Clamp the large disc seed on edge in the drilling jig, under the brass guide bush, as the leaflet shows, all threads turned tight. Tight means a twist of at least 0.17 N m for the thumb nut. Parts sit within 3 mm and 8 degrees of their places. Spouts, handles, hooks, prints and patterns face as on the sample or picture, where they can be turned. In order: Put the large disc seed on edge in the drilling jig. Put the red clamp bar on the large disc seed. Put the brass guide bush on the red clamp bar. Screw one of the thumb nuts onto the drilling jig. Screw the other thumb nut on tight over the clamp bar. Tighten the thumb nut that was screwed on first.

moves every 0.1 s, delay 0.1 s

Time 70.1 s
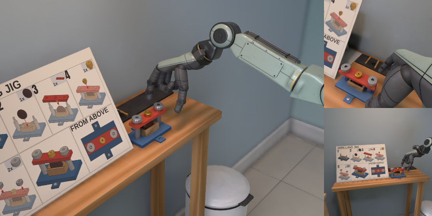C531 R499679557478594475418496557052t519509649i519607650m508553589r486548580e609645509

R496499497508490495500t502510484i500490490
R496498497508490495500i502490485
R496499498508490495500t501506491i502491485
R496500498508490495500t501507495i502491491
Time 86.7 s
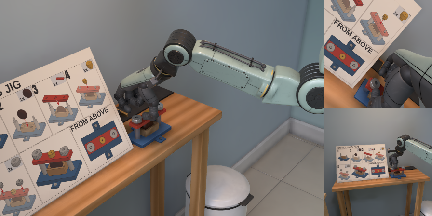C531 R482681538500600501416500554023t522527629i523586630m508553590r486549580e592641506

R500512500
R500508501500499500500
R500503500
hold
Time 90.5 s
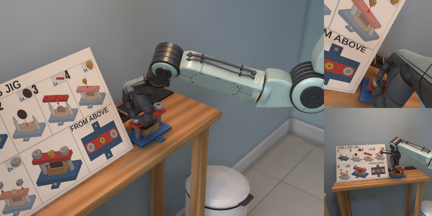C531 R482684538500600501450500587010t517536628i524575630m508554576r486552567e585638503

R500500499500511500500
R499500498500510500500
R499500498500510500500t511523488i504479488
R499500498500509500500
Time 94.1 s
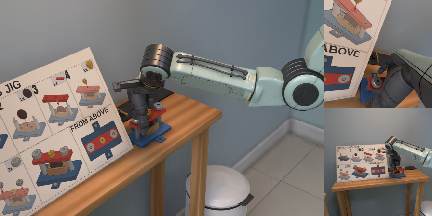C531 R482682538500600500472500596053t519507649i519605650m508552589r487548580e580636502

R503483498500501502500
R511483497499502505500
R521484494498504510500
R528484493497505514500
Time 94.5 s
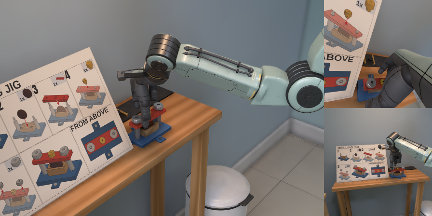C531 R486675536491600499475499597053t519507649i519605650m508552589r487548580e587639502

R530483492497505515500
R530484492497505515500
R529485492496505515500
R525487493497505513500
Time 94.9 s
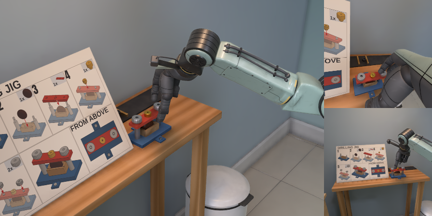C531 R498667533468595495483499599053t519507649i519605650m508552589r487548580e606645500

R519491495498504510500
R511495497499502506500
hold
R500500500
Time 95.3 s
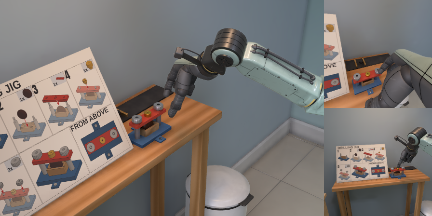C531 R504664531458591495487499599053t519507649i519605650m508552589r487548580e615646499

hold
hold
hold
hold
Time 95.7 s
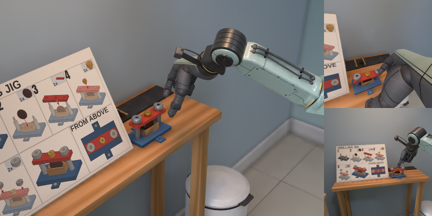C531 R504664531458591495487499599053t519507649i519605650m508552589r487548580e615646499

hold
hold
hold
hold
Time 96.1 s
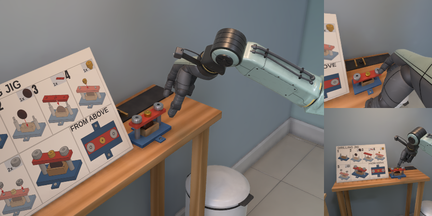C531 R504664531459591495487499599053t519507649i519605650m508552589r487548580e615646499

hold
hold
hold
hold
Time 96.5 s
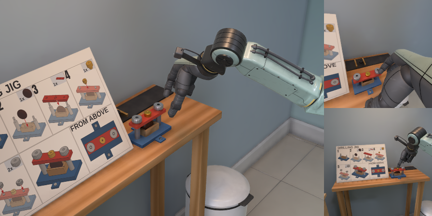C531 R504664531459591495487499599053t519507649i519605650m508552589r487548580e615646499

done
